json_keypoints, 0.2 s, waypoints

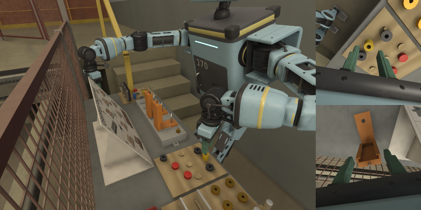R 659 -245 133, -1 1 -100, -37 93 1, 66. L 322 315 66, -1 1 -100, 86 50 0, 39. Base. Camera 660 674 546, -32 -79 -52, -92 39 -4
{"right": {"points": [660.2, -245.9, 253.4, 675.3, -284.5, 132.9, 643.6, -204.7, 133.9]}, "left": {"points": [322.7, 314.4, 186.2, 347.5, 330.0, 66.1, 296.5, 300.4, 66.3]}, "base": [0.0, 0.0, 0.000]}

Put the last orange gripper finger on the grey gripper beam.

{"right": {"points": [662.1, -245.8, 229.9, 677.8, -284.6, 109.4, 646.1, -204.7, 110.3]}, "left": {"points": [322.3, 313.7, 186.7, 347.1, 329.3, 66.7, 296.1, 299.7, 66.7]}, "base": [-0.2, 0.1, 0.000]}
